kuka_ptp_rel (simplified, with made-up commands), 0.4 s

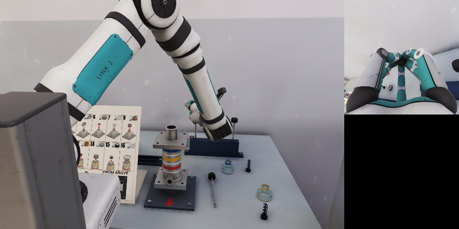R joints 45 39 112 116 75 26, 644 -272 217, 96 27 -2, -2 0 -100, 12, tips 0 -14 143, 17 -6 145, 9 11 144, -9 11 145, -17 -6 145. Torso joints 688. Base. Camera -326 -287 520, 94 11 -34, 11 -99 -1

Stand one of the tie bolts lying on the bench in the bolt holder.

PTP_REL {A1 -0.01, A2 0.56, A3 -0.17, A4 0.10, A5 0.17, A6 -0.36}
GRIP(0.0)
